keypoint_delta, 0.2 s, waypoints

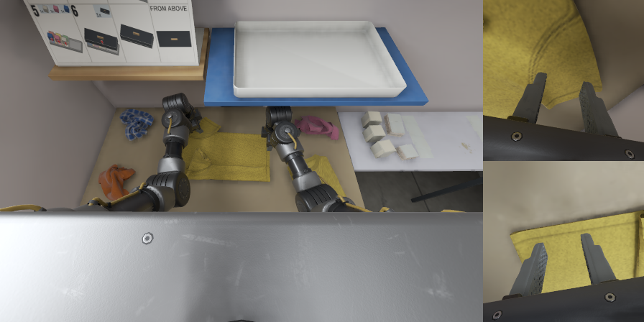R 123 700 428, -1 100 7, -5 7 -100, 40. L -198 699 520, 16 95 26, -36 -19 91, 40. Base. Head 0 64. Camera 1520, 0 90 44, 100 0 0

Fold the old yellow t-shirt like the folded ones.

R500503520500502493500499493 L498504515501499503521494512 B500500500 E500500
